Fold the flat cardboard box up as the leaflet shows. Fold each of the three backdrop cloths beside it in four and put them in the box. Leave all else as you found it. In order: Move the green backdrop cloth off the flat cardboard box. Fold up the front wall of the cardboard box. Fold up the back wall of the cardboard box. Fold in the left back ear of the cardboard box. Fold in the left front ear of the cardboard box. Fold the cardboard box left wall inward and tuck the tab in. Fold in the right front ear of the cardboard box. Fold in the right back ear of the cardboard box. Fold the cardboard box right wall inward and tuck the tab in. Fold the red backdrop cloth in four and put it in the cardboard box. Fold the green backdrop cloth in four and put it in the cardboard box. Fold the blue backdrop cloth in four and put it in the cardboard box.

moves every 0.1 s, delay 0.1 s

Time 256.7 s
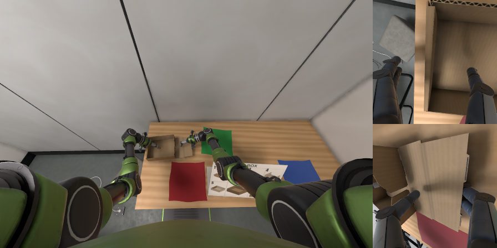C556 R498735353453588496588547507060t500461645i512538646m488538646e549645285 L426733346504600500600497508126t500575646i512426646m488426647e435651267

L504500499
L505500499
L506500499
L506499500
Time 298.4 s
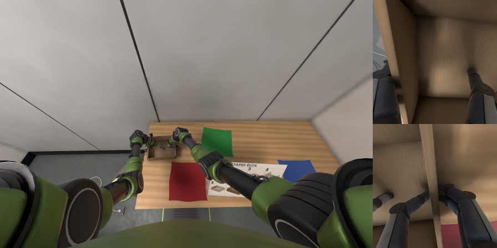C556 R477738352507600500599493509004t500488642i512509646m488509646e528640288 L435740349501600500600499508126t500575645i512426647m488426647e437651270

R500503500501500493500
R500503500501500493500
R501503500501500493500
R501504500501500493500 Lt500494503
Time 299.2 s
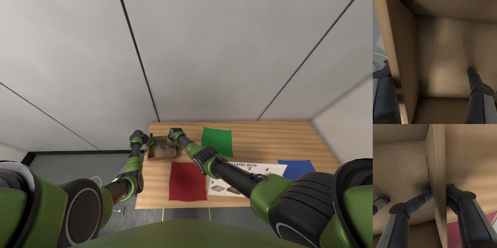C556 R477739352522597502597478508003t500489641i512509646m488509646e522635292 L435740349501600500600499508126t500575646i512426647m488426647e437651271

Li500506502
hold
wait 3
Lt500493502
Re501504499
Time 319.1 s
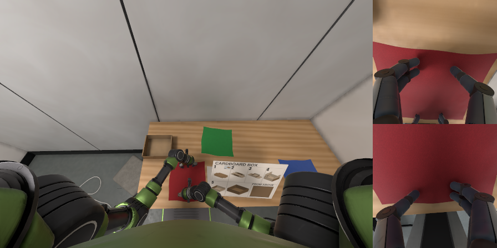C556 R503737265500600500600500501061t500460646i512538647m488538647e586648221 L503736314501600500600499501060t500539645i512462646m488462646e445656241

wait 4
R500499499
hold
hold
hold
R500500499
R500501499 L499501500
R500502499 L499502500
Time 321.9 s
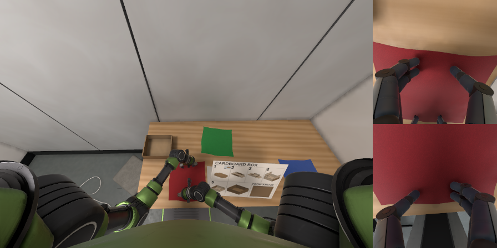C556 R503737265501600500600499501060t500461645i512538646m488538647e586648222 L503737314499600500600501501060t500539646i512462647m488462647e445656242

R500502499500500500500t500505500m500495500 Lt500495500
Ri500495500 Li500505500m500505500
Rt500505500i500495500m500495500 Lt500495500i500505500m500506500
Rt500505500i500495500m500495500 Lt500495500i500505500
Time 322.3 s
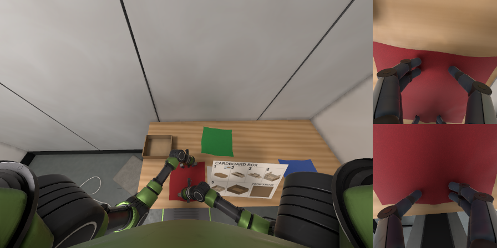C556 R502737265501600500600499501052t500465645i512534646m488534646e586648222 L503737314499600500600501502052t500535646i512466647m488466647e445656242

Rt500505500i500495500m500495500 Lt500495500i500506500m500506500
Rt500505500i500495500m500495500 Lt500495500i500506500m500506500
Rt500505500i500495500m500495500 L498502498t500494500i500506500m500506500
Rt500505500i500495500m500495500 Li500506500m500506500
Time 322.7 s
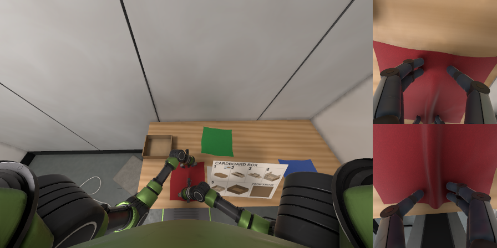C556 R502737265500600500600500501042t500470645i512529646m488529646e586648222 L503737314499600500600501502042t500531646i512472647m488472647e445656242

Rt500505500i500495500m500495500 Lt500494500i500506500m500506500
Rt500505500i500495500m500495500 L499503498t500494500i500506500m500506500
Rt500505500i500495500m500496500 Lt500494500i500506500m500506500
Rt500505500i500496500m500496500 Lt500494500i500506500m500506500
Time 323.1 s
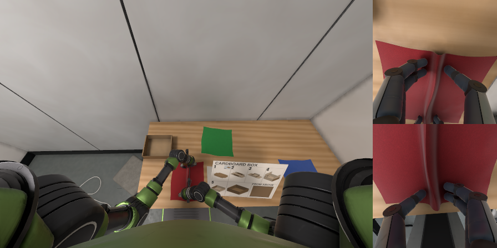C556 R502737265500600500600500501032t500475645i512524646m488524646e586648222 L503737314499600500600501502030t500526646i512479647m488478647e445656242

R501503500t500505500i500496500m500496500 Lt500494500i500506500m500506500
Rt500505500i500496500m500496500 Lt500494500i500506500m500506500
Rt500505500i500496500m500496500 Lt500494500i500506500m500506500
Rt500505500i500496500m500496500 Lt500494500i500506500m500506500
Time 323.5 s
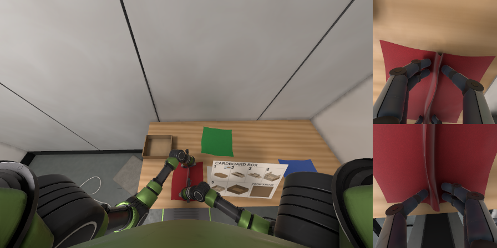C556 R502737265500600500600500501024t500479646i512520646m488520646e586648222 L503737314499600500600501502019t500521646i512485647m488485647e445656242

Rt500505500i500496500m500496500 Lt500493500i500506500m500506500
R502502499t500505500i500496500m500496500 Lt500493500i500506500m500506500
Rt500505500i500496500m500496500 Lt500493500i500506500m500506500
R502503499t500506500i500496501m500496501 Lt500493499i500506499m500506499
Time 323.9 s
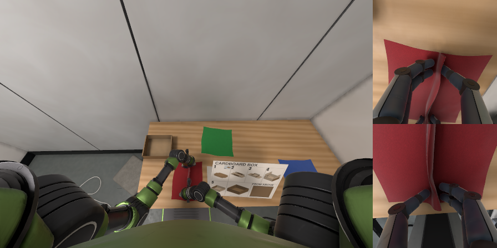C556 R502737265500600500600500501015t500483646i512515646m488515646e586648221 L503737314500600500600500502006t500515646i512492647m488491647e445656242

Ri500496500m500496500 Lt500493499i500506499m500506499
R501503499t500506500i500495500m500495500 Lt500493500i500506500m500506500
Rt500506500i500495500m500495500 Lt500494500
Rt500506500i500495500m500495500 Lt500495498i500503499m500504499
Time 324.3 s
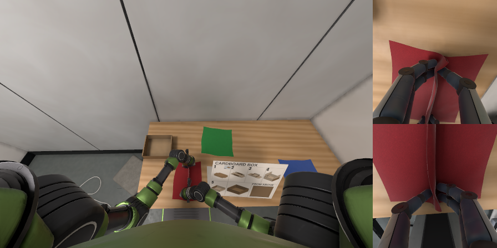C556 R502737266500600500600500501005t500488646i512511647m488510647e586648222 L503737314499600500600501502000t500511647i512496648m488495648e445656242

Rt500506500i500495500m500495500 L499503499t500485493i500512495m500512495
Rt500506500i500495500m500495500 Lt500477488i500518491m500518491
Rt500506500i500495500m500495500 Lt500475486i500520489m500520489
R503503499t500507499i500494499m500494499 Lm500519490
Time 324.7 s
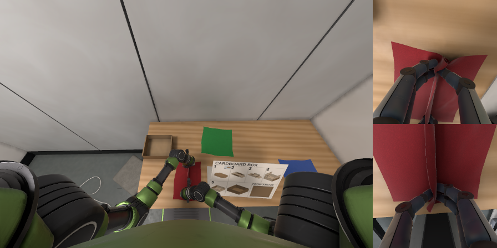C556 R502737265500600500600500501000t500491647i512508647m488507647e586648222 L503737314499600500600501501000t500509646i512497647m488497647e445656242

R503503499t500502499i500492499m500493499 Li500519490
Rt500512494i500491496m500491496
R502503499t500521489i500485492m500485492
Rt500528484i500480489m500480489
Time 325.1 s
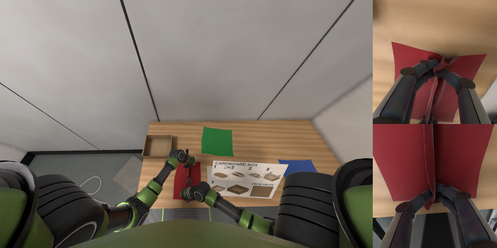C556 R502737265500600500600500501000t500491647i512506648m488506647e586648221 L503737314499600500600501501000t500509646i512498647m488497647e445656242

Rt500527485
hold
L499502499
R501503499
hold
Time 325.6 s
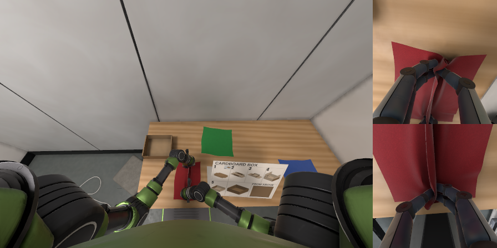C556 R502737265500600500600500501000t500492646i512506647m488506647e586648221 L503737314499600500600501501000t500509646i512498647m488497647e445656242

hold
hold
hold
hold
hold
L500503499
hold
L500502499
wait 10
R501497498 L499496499500501500500
R501490499 L499490499
R501480499500501500500 L499480499500501499500
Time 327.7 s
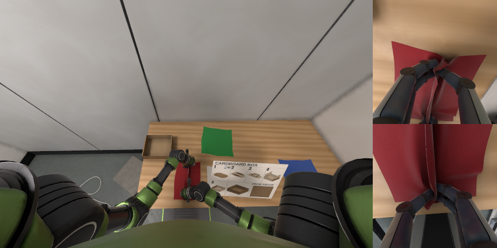C556 R502737266500600500600500501000t500493646i512506647m488506647e586648221 L503737314499600500600501501000t500509646i512498647m488497647e445656242

R500471499i500481490 L499471500500501499500
R500466499 L499465500500501499500
R500464499 L499463500500501499500
R501464500500499499500 L497463501500499499500
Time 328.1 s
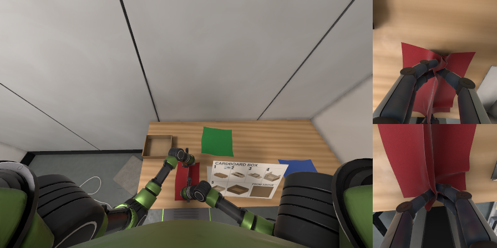C556 R503728265500600500600500500000t500493646i512505647m488506647e589646219 L503728313500600500600500500000t500508645i512498647m488497647e443656239

R501464502500497498500 L494464502500497499500
R502466504500493497500 L490465504500493498500
R503468506500489497500 L485467506500490497500
R505474508500486496500 L481472507500487496500
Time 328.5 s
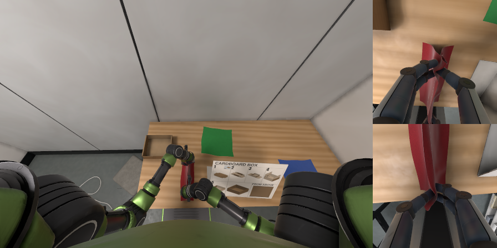C556 R503716266502600500600498504000t500493646i512505647m488506647e589646218 L501716314502600500600498504000t500508645i512498647m488497647e442656237

R505480511500483495500 L477479508500485495500
R506487513501481494500 L475487508501483495500
R506492514501480493500 L474492508501482495500
R506496515502480493500 L474496507501482496500
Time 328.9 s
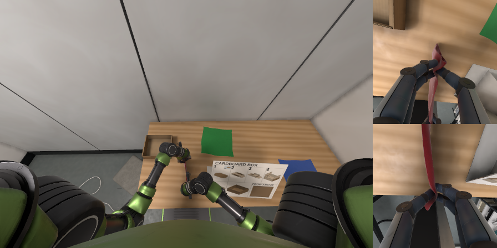C556 R505710270507600502597493523000t500493646i512505647m488506647e583648218 L494710317507600501598493520000t500508645i512498647m488497647e441655232

R506498516502480492500 L475497506502483496500
R506499516503481492500 L475498505502483496500
R505499517503481492500 L476498504502483496500
R505499518504481493500 L476499503502482497500
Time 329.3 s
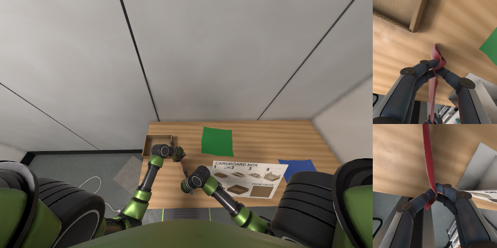C556 R507709276514599507589484543000t500493646i512505647m488506647e577651221 L486709319512599504591488539000t500508645i512498647m488497647e440654226

R504499519504480494500 L477499502502482498500
R504499520504480494500 L477500501502482498500
R504500520504480494500 L477499501502483498500
R503500521504480494500 L477499501502483498500
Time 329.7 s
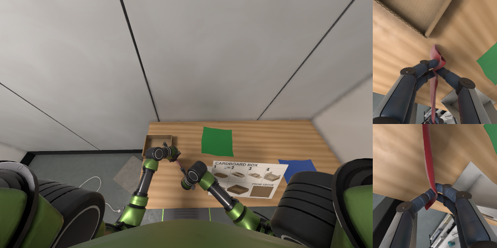C556 R509709282518597515576477561000t500493646i512505647m488506647e572653225 L478709320513599508582484556000t500508645i512498647m488497647e441653220

R503500522504480495500 L478499501502482498500
R502500524504480496500 L478500500502482498500
R502501525504479497500 L479500499503482498500
R500501526503479497500 L479501498503482499500
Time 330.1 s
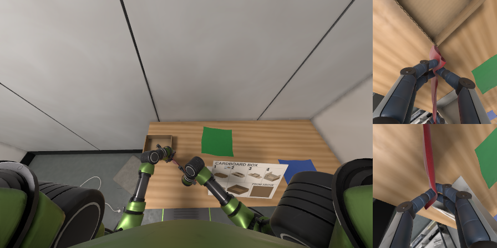C556 R509709290519595523560470575000t500493646i512505647m488506647e568654228 L471709320514598513569481570000t500508645i512498647m488497647e442652214

R500502526503479497500 L480501498502482499500
R499502527503479498500 L481501498502482499500
R498502528503479498500 L482501498502482499500
R497502529503479498500 L483502498502482500500
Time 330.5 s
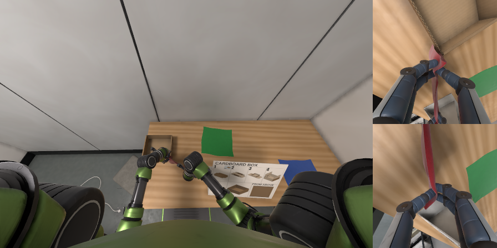C556 R509709299514594530540466585000t500493646i512505647m488506647e563655232 L465709320513598518553478582000t500508645i512498647m488497647e442650209

R496502529503480498500 L483502497502482500500
R496502525503483499500 L486502497502485500500
R497502520502486499500 L489501497501488500500
R499502513
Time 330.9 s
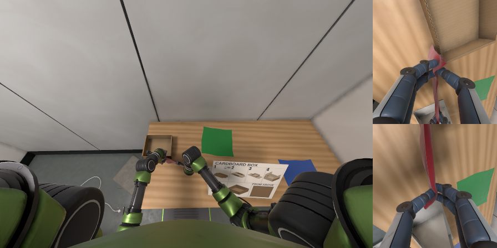C556 R507710308508593536520464591000t500494646i512505647m488506647e559656237 L460710319510597522537476590000t500508645i512498647m488498647e442649205

L497500499
hold
hold
R501500499
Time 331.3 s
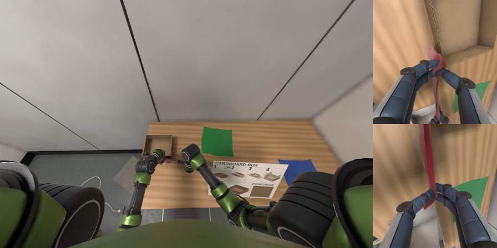C556 R507710311507593536515463592000t500494646i512505647m488506647e558656238 L459710319508597522533476591000t500508645i512498647m488498647e442649205

hold
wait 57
R501503496 L500503496500500500500
R500506494 L499506493
R500510489 L499510489
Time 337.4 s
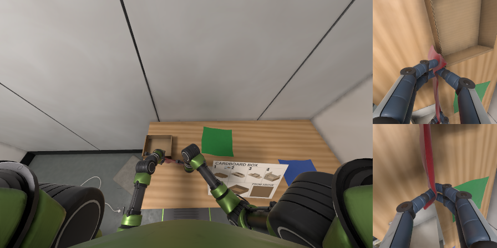C556 R507710311507593536515463592000t500494646i512505647m488506647e558656238 L459710319508597523533476591000t500508645i512498647m488498647e442649205

R499513486 L498513486
R499516483 L498515483
R498516482 L498515482
R498516482 L497516482
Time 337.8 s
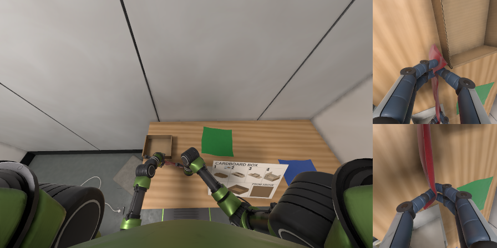C556 R506715306507593537515463592000t500494646i512505647m488506647e560656236 L458715314508597523533476591000t500508645i512498647m488498647e442647201

R498516482 L497516482
R498517482 L497516482
R498517482 L497516482
R498517482 L497516482
